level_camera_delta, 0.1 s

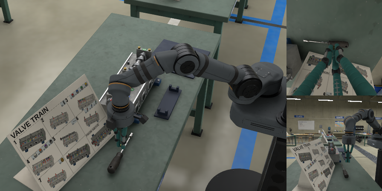R -77 1211 1095, -1 100 0, 46 0 -89, 8. Base. Camera 1320, 0 66 75, 100 -1 0

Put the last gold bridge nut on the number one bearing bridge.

R490473540500466499492 B500500500
